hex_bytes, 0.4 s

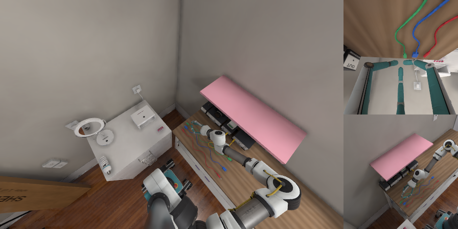R 182 939 399, -44 65 61, -90 -33 -30, 16, tips 0 -16 199, 13 7 200, -11 6 200. Base. Camera 1758, 0 88 47, 100 0 0

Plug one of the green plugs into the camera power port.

7F086489677C85C770E7D800800800800800800800800800800800800
